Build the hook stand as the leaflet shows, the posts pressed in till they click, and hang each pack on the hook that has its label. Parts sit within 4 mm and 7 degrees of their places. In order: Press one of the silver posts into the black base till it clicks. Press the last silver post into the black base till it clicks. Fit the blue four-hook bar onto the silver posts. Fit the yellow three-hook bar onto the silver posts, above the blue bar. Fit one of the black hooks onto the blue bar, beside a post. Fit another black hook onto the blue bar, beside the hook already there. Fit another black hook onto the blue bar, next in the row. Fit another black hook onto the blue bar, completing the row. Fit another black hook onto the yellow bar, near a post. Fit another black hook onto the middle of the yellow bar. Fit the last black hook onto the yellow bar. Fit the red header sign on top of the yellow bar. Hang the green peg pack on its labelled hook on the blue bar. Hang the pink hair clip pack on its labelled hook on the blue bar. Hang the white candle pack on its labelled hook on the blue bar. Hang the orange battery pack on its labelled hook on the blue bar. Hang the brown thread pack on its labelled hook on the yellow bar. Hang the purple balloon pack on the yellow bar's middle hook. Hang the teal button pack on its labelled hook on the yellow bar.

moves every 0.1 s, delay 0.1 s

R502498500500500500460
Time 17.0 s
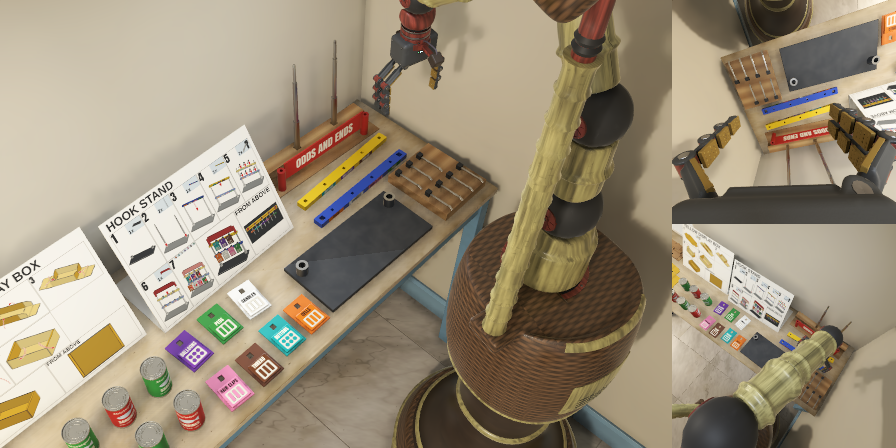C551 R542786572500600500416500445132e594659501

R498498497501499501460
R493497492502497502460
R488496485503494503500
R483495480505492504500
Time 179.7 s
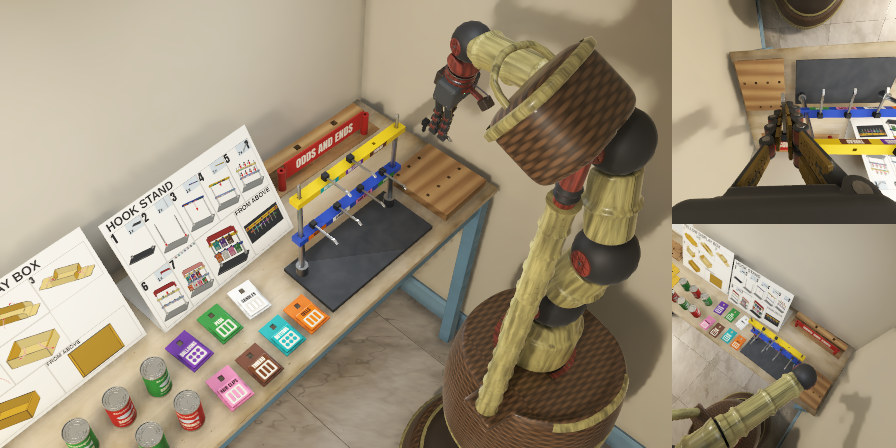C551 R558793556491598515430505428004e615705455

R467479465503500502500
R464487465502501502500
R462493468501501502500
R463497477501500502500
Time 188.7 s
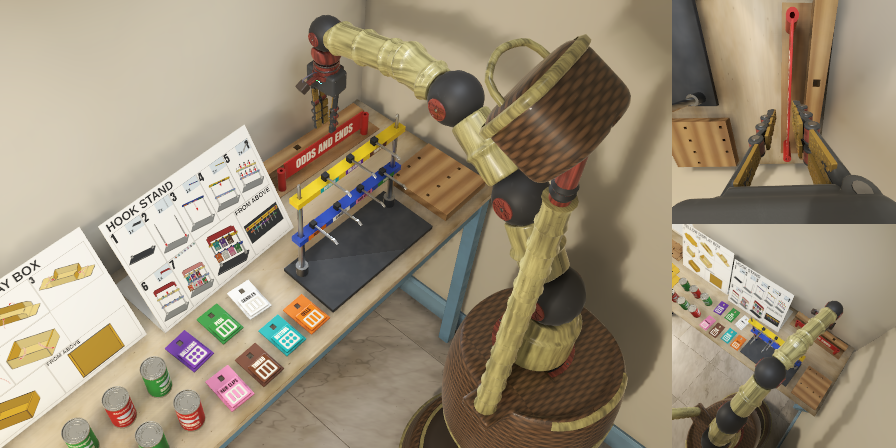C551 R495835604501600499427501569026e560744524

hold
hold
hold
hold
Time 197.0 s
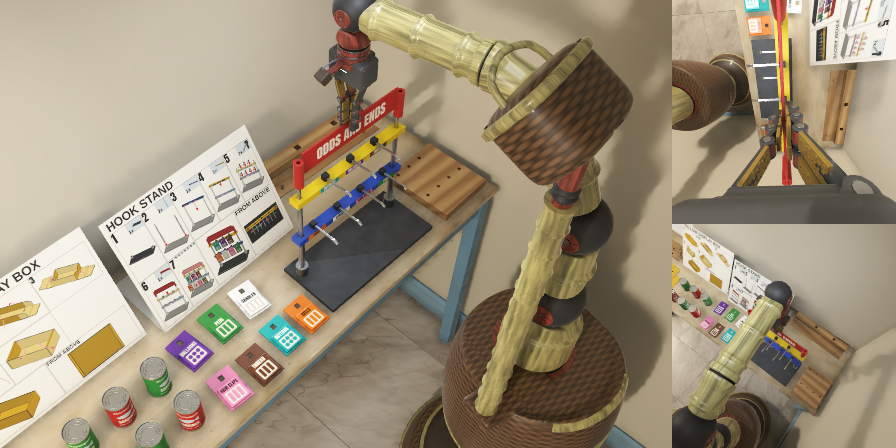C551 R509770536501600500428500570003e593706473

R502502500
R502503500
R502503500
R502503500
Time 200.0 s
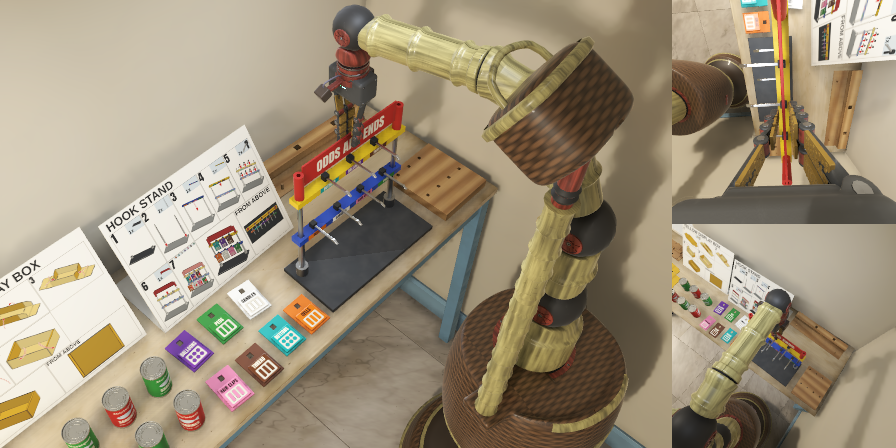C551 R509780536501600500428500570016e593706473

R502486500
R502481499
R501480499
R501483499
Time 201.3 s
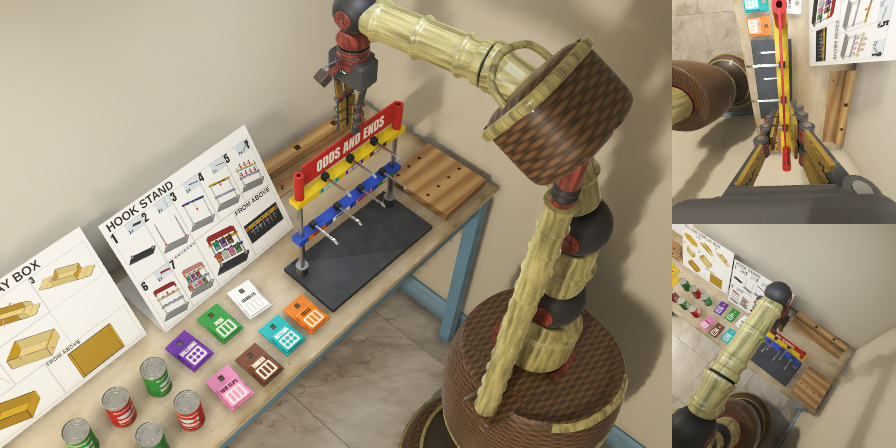C551 R509771535501600500428500570016e593706472

B493520500
B491524500
B489529500
B488533500
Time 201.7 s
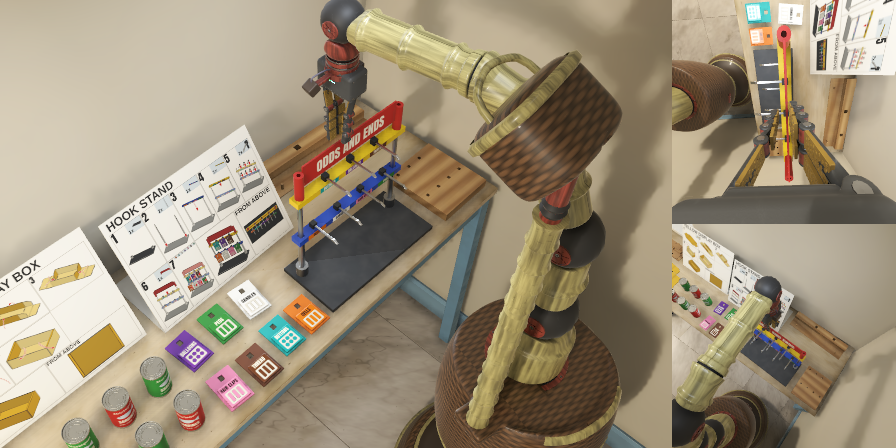C551 R503771527501600500428500570016e588706466

B486537499
B485541499
B484545500
B483548500
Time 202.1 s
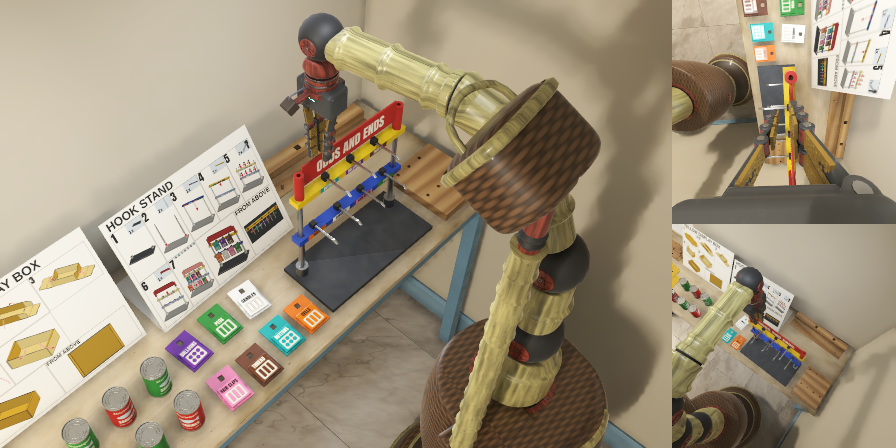C551 R491770512500600500429500570016e575706448

B481551500
B480553500
B480554500
B480556499
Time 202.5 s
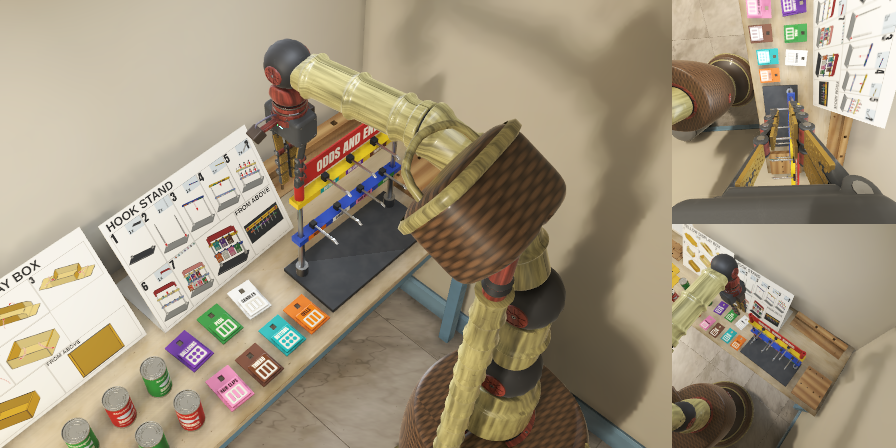C551 R477770492501600500429500570016e561706429

B479557499
B478558500
B478558500
B479558500
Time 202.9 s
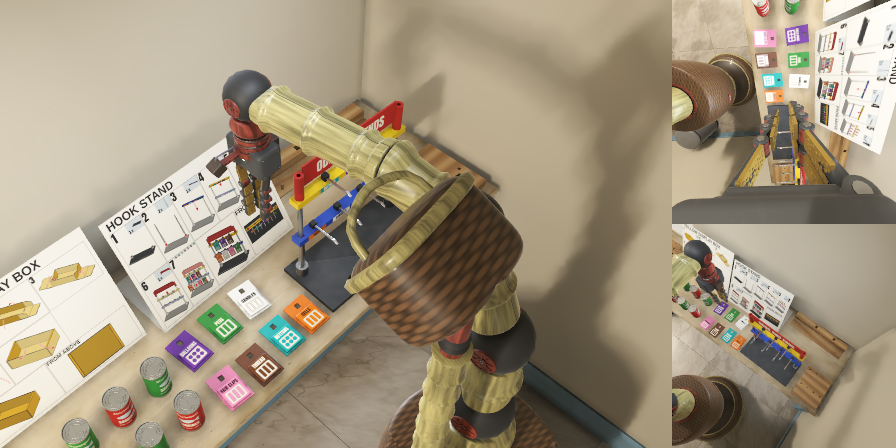C551 R461771472501600500429500570016e545706408

B479557499
B480556499
B480554500
B481552500
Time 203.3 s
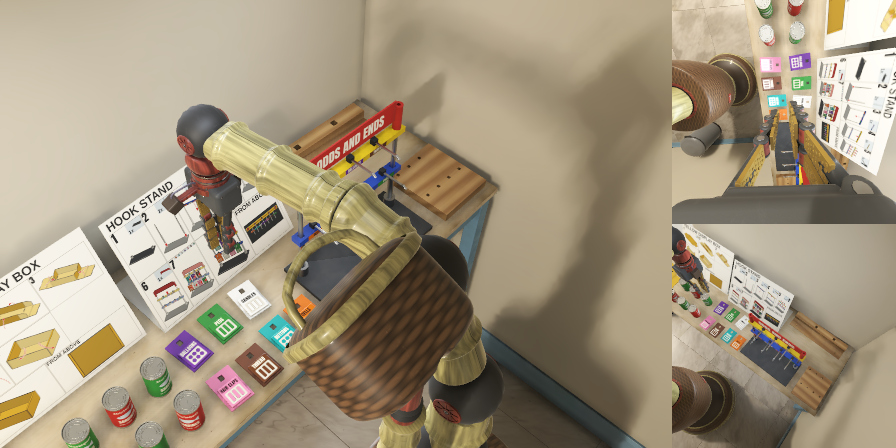C551 R446771452501600500429500570016e530706388

B482550500
B483547500
B484543500
B485539499
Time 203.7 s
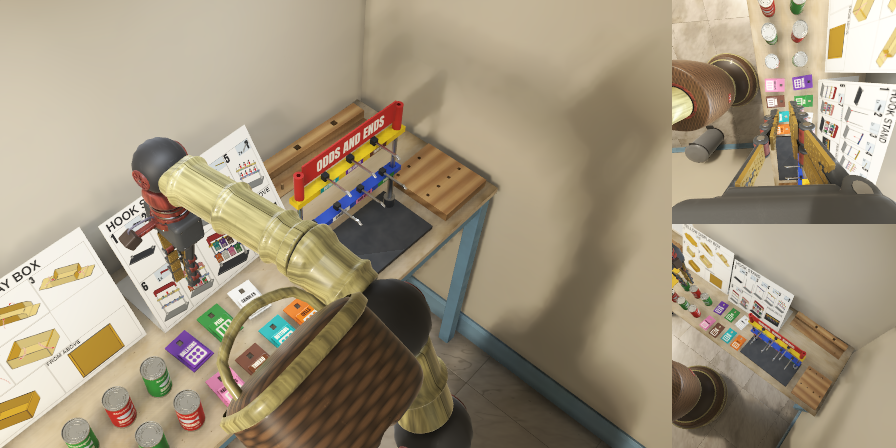C551 R435771436501600500429500570016e520706375

B487536499
B488532500
B490528500
B492523500
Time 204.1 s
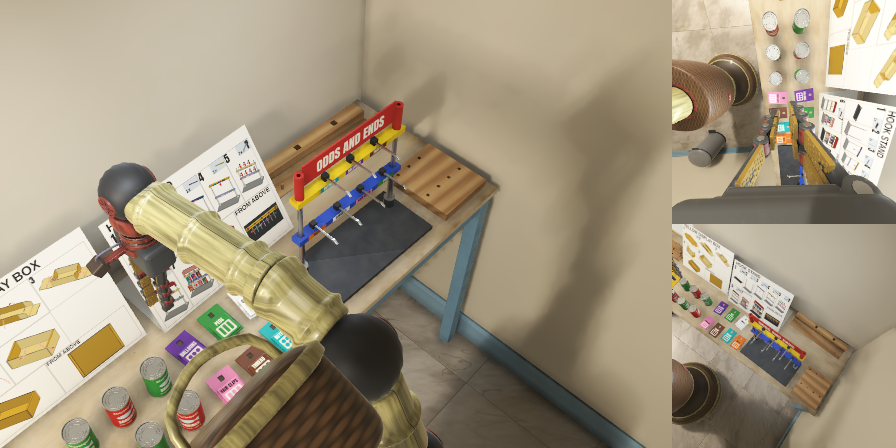C551 R424771423501600500429500570016e508706359

B494518500
B495512500
B497507500
hold
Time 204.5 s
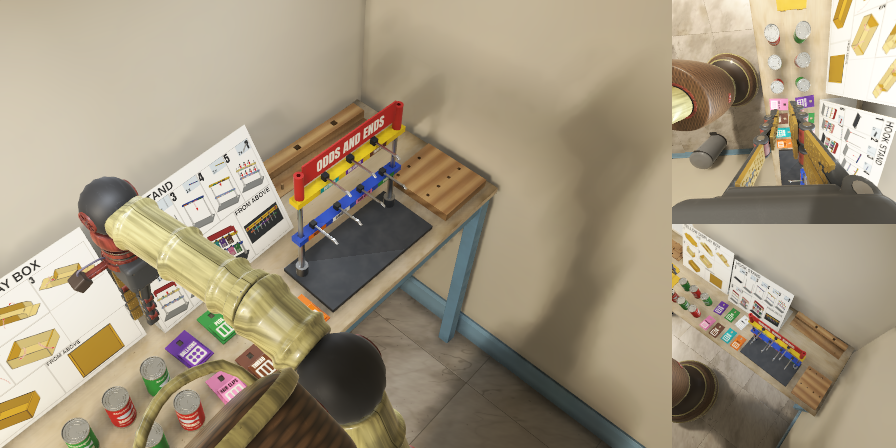C551 R421771418501600500429500570016e505706354

hold
R501500500500499500540
R502504503500497500540
R504511506500493500540
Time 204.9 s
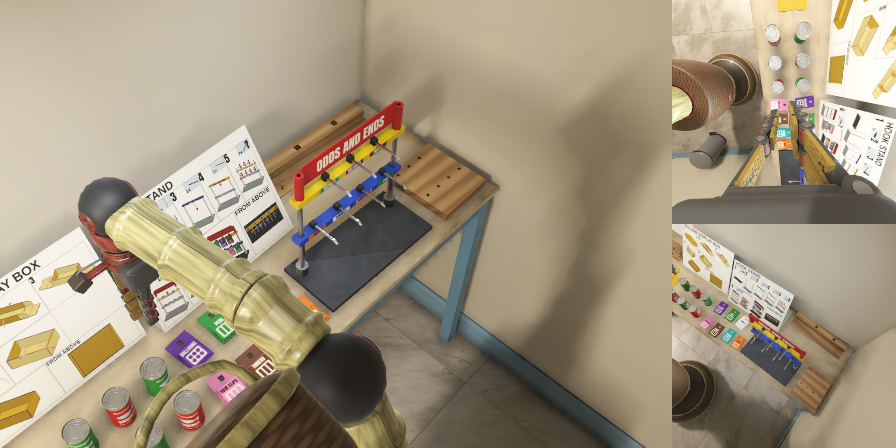C551 R421771418501600500428500569016e504706354

R507519512500489500540
R508525516500486500540
R509530519500483500540
R509532520500481500535
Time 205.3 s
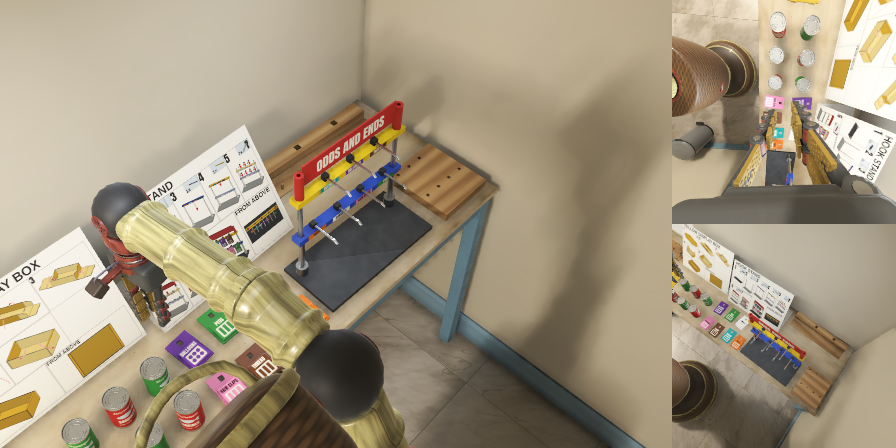C551 R423780424501600500417500556028e504706356

R510533521500481500500
R509533521501481501500
R509533521501481500500
R509533520501481500500
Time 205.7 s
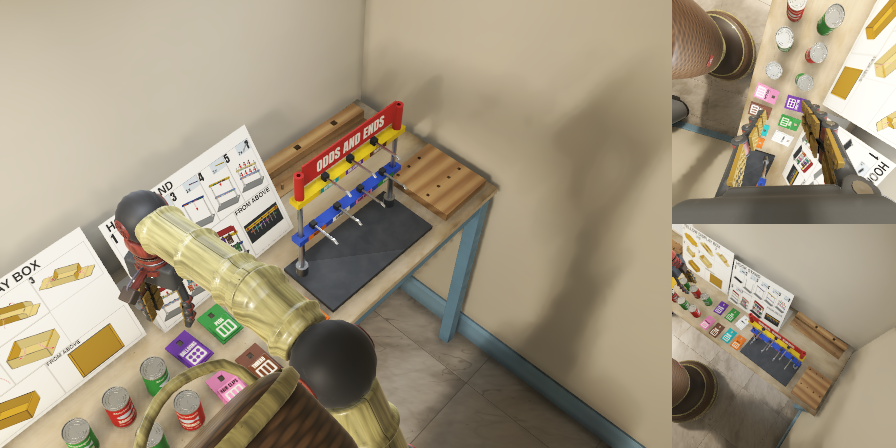C551 R426795433500600500405500530059e502708360

R509533521500481500500
R509533521500481500500
R509533521501481500500
R510533521501481500500
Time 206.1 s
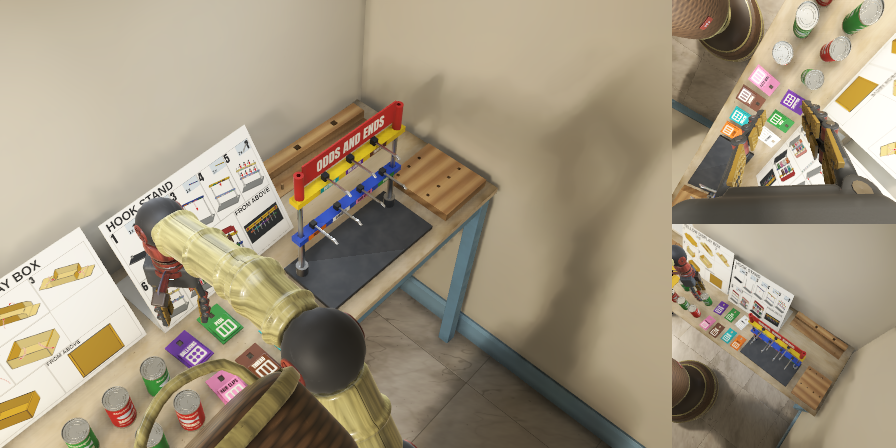C551 R430812443500600500400500499059e498712369

R510533521501481500500
R509533521500481500500
R509533520500481500500
R509533521501481501500
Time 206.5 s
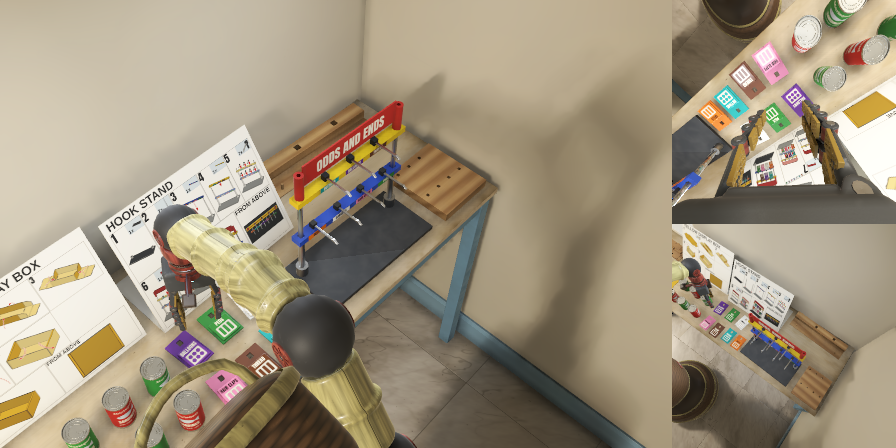C551 R433827452501600499404500471059e494717377

R509533521501481501500
R509533520501481500500
R509532521501482500500
R509532521501482500500
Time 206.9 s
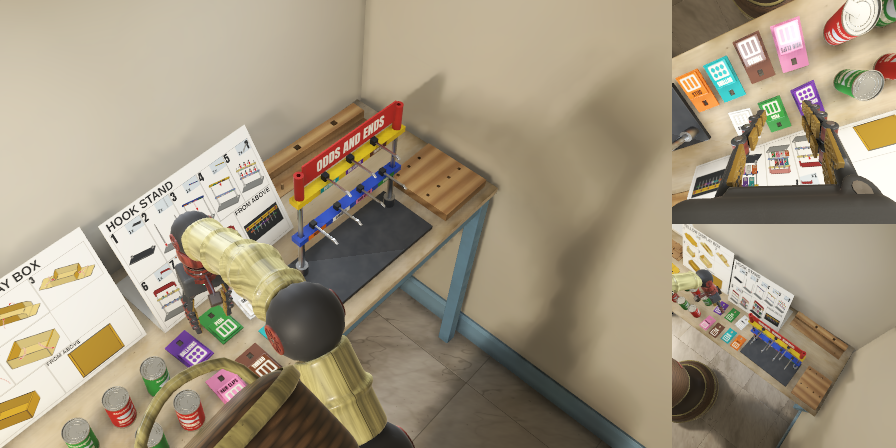C551 R437842461500600500416500446059e491723386

R508529518500483500500
R507524515500486500500
R505516512501490501500
R505511507501493500500
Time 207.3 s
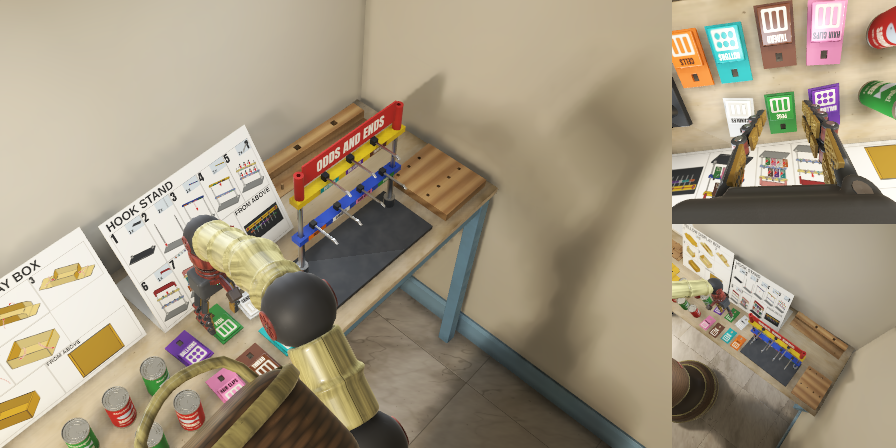C551 R439853468500600499429499429059e489729393

R503504503
hold
hold
hold
hold
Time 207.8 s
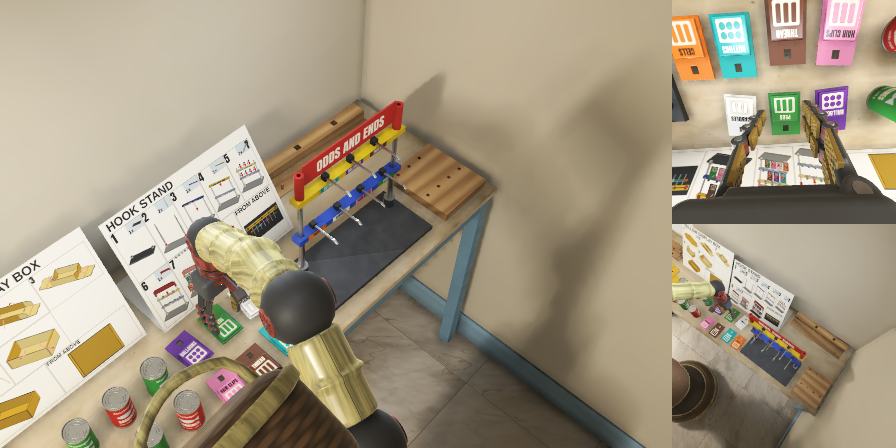C551 R440854469500600500431500427059e489729394

hold
hold
R500498499
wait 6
R500505501500499501500
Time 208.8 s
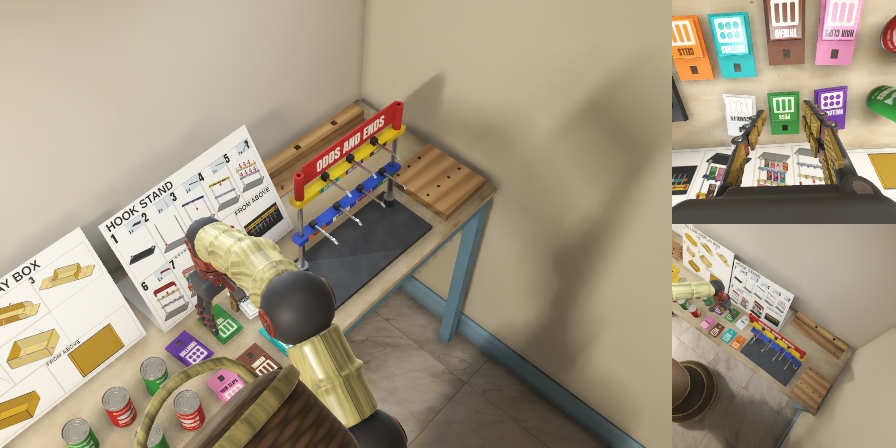C551 R439854469500600500431500427059e489729394

R499512501
R500517501
R500517501
R501513500
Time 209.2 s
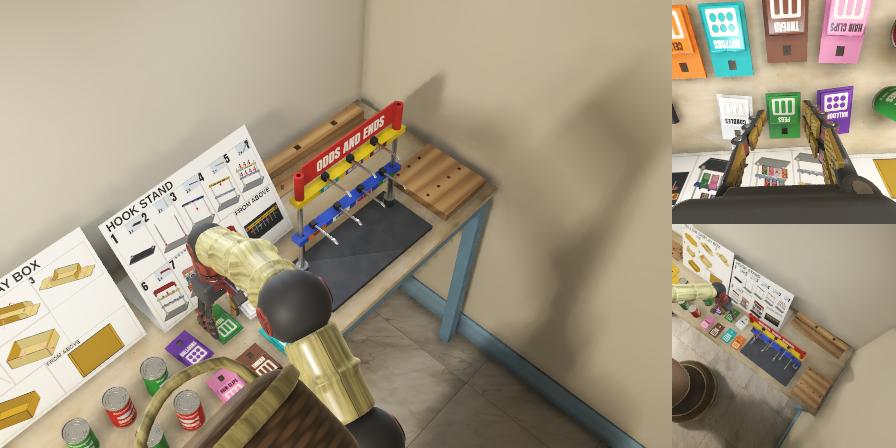C551 R439861470500600500432500427059e487732397

R501509500
hold
hold
hold
